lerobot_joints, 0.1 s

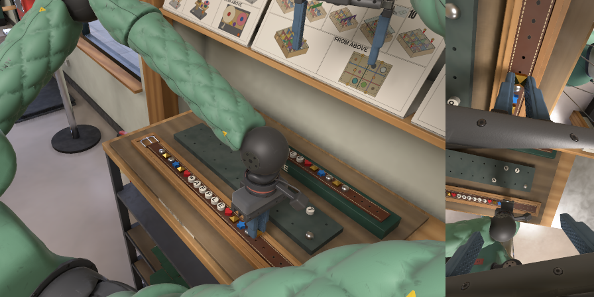R joints 4 134 29 106 142 -101 32, 509 -389 460, 0 0 -100, 0 -100 0, 110. L joints 128 -7 -104 108 -56 64 -11, 434 -316 72, 0 0 -100, -92 39 0, 16. Torso joints 489. Camera -80 -501 683, 71 37 -59, 47 -88 1
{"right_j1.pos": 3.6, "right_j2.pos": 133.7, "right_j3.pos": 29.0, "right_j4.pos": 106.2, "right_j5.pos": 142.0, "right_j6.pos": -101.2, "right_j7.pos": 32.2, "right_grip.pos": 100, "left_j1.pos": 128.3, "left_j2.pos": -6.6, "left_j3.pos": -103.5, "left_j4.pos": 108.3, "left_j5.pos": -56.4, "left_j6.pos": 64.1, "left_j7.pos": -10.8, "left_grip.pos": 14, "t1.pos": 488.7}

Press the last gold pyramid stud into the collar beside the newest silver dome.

{"right_j1.pos": 3.6, "right_j2.pos": 133.8, "right_j3.pos": 29.0, "right_j4.pos": 106.2, "right_j5.pos": 142.0, "right_j6.pos": -101.2, "right_j7.pos": 32.2, "right_grip.pos": 100, "left_j1.pos": 127.7, "left_j2.pos": -7.0, "left_j3.pos": -104.3, "left_j4.pos": 108.6, "left_j5.pos": -57.2, "left_j6.pos": 63.2, "left_j7.pos": -10.4, "left_grip.pos": 0, "t1.pos": 488.6}
